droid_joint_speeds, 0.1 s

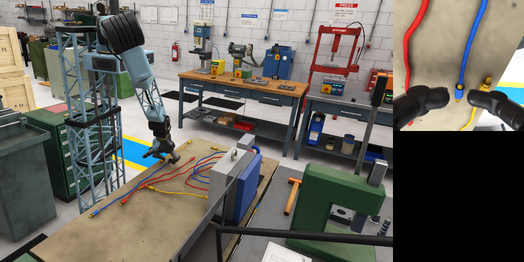R joints 51 83 22 124 -138 12 -80, 392 -47 30, -3 36 -93, -100 8 6, 21, tips 0 -23 157, 30 125 157, 0 21 160, -30 123 159. Torso joints 877. Base. Camera 925 -1160 746, -29 87 -40, 94 34 5

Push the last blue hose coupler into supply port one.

[0.04, 0.15, -0.01, -0.09, -0.06, 0.05, -0.02, 0.86, 0.000, 0.000, 0.000, 0.000, 0.000, 0.000, 0.000, 0.000, 0.000, 0.000, 0.000, 0.000, 0.001, 0.000, 0.000, 0.00]
